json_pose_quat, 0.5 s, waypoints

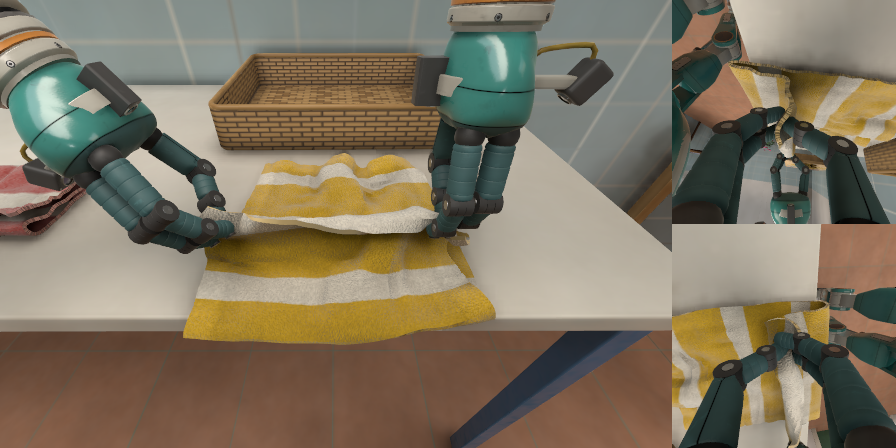R 396 -104 71, -12 -1 -99, -99 0 12, 0, tips 0 -4 142, 12 -2 141, -12 9 146. L 386 111 72, -11 -61 -78, 99 -6 -9, 0, tips 0 6 142, 12 -6 145, -12 -9 145. Base. Head 0 42. Camera 192 0 248, 74 0 -67, 0 -100 0
{"right": {"position": [0.396, -0.104, 0.071], "rotation": [0.047, 0.708, -0.704, -0.041], "gripper": 0.000, "thumb": [0.000, -0.004, 0.142], "index": [0.012, -0.002, 0.141], "middle": [-0.012, 0.009, 0.146]}, "left": {"position": [0.386, 0.111, 0.072], "rotation": [0.191, 0.678, 0.658, -0.268], "gripper": 0.000, "thumb": [0.000, 0.006, 0.142], "index": [0.012, -0.006, 0.145], "middle": [-0.012, -0.009, 0.145]}, "base": [0.000, 0.000, 0.000], "head": [0.000, 0.735]}

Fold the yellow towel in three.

{"right": {"position": [0.373, -0.106, 0.076], "rotation": [0.043, 0.708, -0.703, -0.042], "thumb": [0.000, 0.014, 0.131], "index": [0.012, -0.009, 0.138], "middle": [-0.012, -0.011, 0.137]}, "left": {"position": [0.363, 0.110, 0.077], "rotation": [0.191, 0.678, 0.658, -0.265], "thumb": [0.000, -0.011, 0.132], "index": [0.012, 0.008, 0.138], "middle": [-0.012, 0.009, 0.137]}}
